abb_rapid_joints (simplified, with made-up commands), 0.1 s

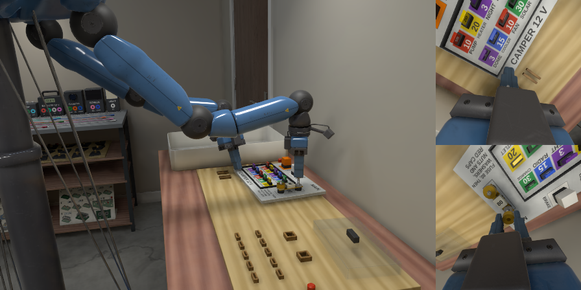R joints 28 36 66 0 -102 -154, 574 -477 90, 0 0 -100, 81 59 0, 26. L joints -34 46 36 20 -72 -66, 563 -205 44, -3 -37 -93, -99 10 -1, 0. Torso joints 738. Base. Camera -293 -1116 497, 62 74 -28, 76 -65 -4
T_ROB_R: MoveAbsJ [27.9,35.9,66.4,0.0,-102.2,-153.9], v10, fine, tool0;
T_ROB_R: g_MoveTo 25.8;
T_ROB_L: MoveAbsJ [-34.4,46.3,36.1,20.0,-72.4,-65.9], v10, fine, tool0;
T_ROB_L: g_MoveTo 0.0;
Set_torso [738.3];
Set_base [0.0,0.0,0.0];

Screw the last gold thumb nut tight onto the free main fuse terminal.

T_ROB_R: MoveAbsJ [27.9,36.2,65.7,0.1,-101.9,-168.4], v30, fine, tool0;
T_ROB_R: g_MoveTo 0.2;
T_ROB_L: MoveAbsJ [-34.5,47.5,32.1,20.4,-69.9,-66.8], v200, fine, tool0;
T_ROB_L: g_MoveTo 0.2;
Set_base [-0.1,0.1,0.0];
